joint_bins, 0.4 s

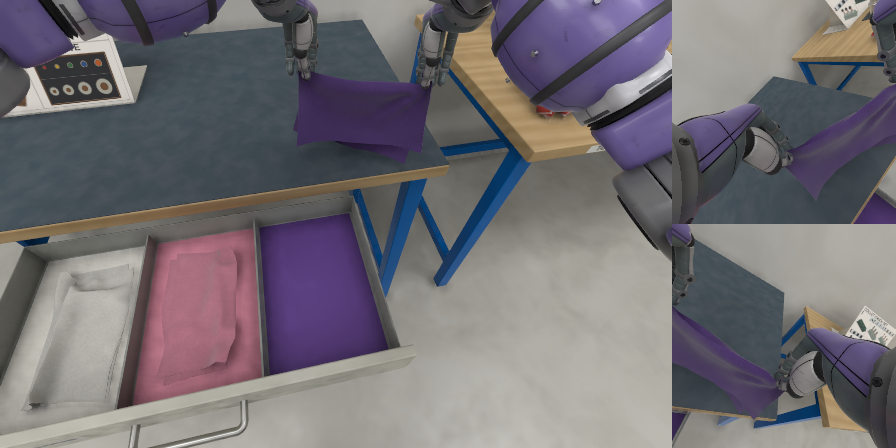R joints 99 20 -51 77 38 -87 39, 671 -92 1005, 0 0 -100, 100 1 0, 0, tips 15 43 123, 22 52 126, 3 50 125, -12 47 122. L joints 119 30 -86 77 63 -69 48, 673 111 1007, 0 0 -100, -100 6 0, 0, tips 17 -43 122, 22 -58 125, 4 -54 123, -13 -52 122. Torso joints 408. Base. Head 6 54. Camera 166 7 1278, 58 6 -81, 10 -99 0

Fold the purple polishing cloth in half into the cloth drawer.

128 128 128 128 128 128 128 0 128 128 128 128 128 128 128 128 128 128 128 128 128 127 128 127 128 128 128 0 128 128 128 128 128 128 128 128 128 128 128 128 128 95 184 95 128 128
